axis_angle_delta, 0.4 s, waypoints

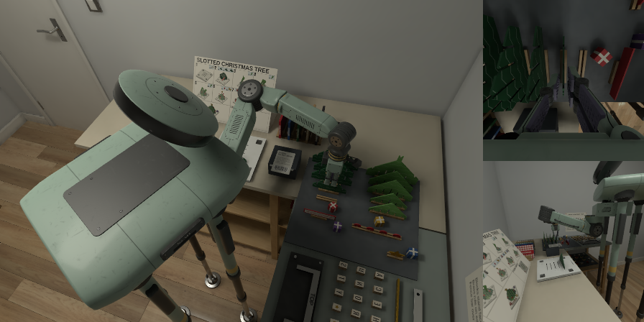R 582 -225 89, 0 1 -100, -91 -41 0, 14. Base. Camera -105 -533 1097, 41 49 -77, 70 -71 -9

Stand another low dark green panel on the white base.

position: 0.0 0.0 -0.5; rotation: -0.56 -0.76 0.32 0.1
base: 0.0 0.1 0.0
